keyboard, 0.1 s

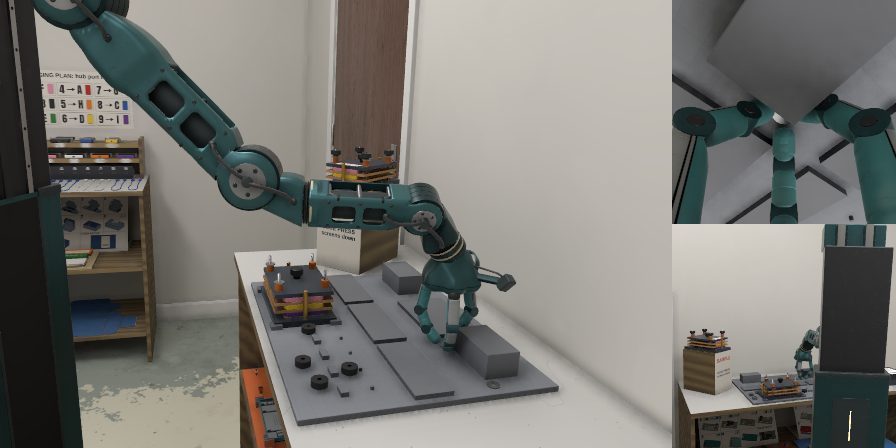R 201 400 837, 1 100 0, -89 1 -46, 18, tips 0 -17 152, 15 9 152, -15 9 152. Base. Camera 425, 1 24 97, 100 -3 0

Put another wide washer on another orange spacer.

> x8 thumb 0 2 0 index -1 -1 0 middle 1 0 0
